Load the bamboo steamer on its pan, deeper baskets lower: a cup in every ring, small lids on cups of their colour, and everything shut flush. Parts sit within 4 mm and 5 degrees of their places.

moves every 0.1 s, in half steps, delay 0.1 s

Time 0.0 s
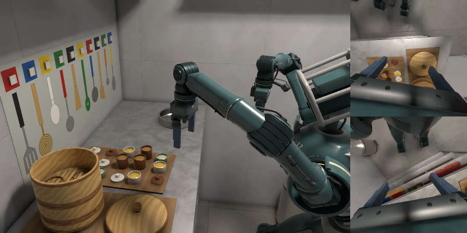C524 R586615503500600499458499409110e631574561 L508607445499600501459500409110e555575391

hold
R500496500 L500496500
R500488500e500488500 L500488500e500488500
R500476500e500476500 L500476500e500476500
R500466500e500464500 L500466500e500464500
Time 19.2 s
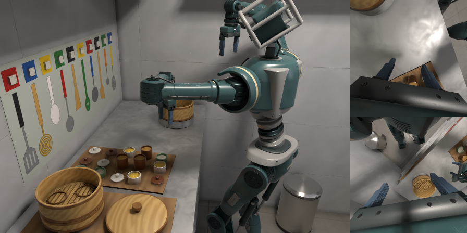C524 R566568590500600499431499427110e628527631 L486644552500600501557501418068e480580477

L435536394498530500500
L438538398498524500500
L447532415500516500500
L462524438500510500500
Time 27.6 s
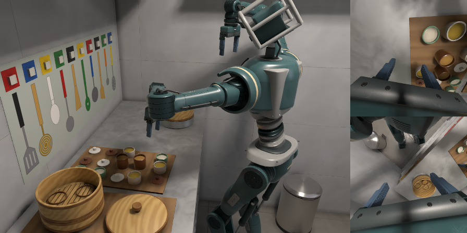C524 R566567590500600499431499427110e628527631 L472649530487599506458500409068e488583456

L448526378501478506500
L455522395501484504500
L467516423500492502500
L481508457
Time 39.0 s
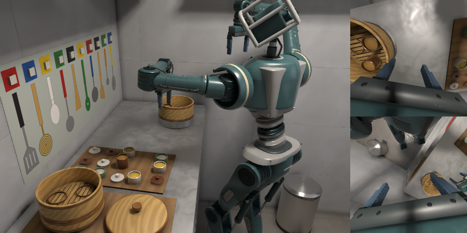C524 R578568594500600499419499441110e646526624 L486635585500600500447500415068e473577509

L439528386500444500500
L437530381500442500500
L435532377500440500500
L435532377498440501500
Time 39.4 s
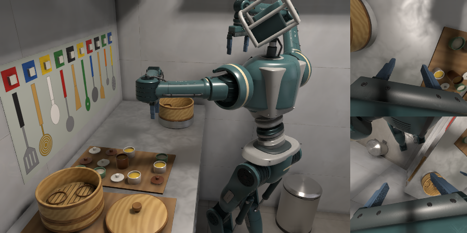C524 R578567594500600499419499441110e646526624 L473641561500600500485500401068e475581485

L434530380498440501500
L434530380500440500500
L433530378500442500500
L433532378500442500500
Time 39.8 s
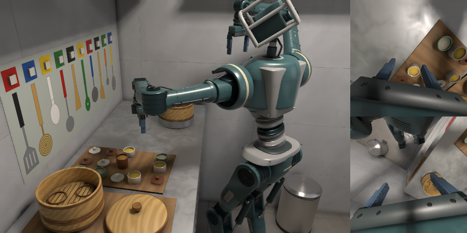C524 R578567594500600499419499441110e646526624 L459647535500600500528500404068e483584464

L435530382498444501500
Re500500500 L440528390498450501500e534508459
L454522415498468501500
L469514443500486500500
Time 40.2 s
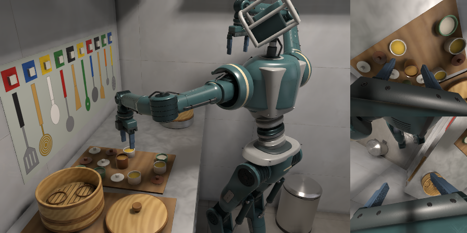C524 R578567594500600499419499441110e646526624 L446654510500600500563500423068e491585453

L484508470
hold
hold
hold
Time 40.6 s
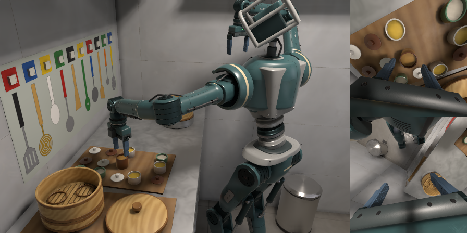C524 R578567594500600499419499441110e646526624 L441656502501600500568500427068e493585451

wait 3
L501500502
hold
L501500502
hold
hold
